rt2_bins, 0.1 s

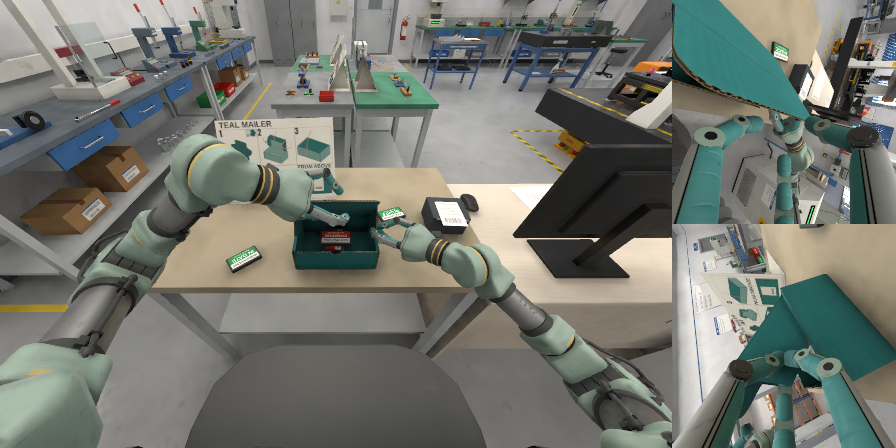R 534 -121 127, 69 67 -28, -65 39 -66, 4, tips 0 -6 147, 7 3 146, -14 9 150. L 468 3 265, 38 -69 -61, 71 -20 67, 54, tips 0 35 146, 30 -18 147, -30 -17 146. Base. Head 0 45. Camera 106 -1 579, 70 0 -71, 0 -100 0

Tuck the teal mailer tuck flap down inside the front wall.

0 128 128 128 128 128 128 254 128 128 128 128 128 128 128 128 128 129 128 123 128 128 128 158 128 128 128 128 128 128 128 128 128 128 128 128 128 128
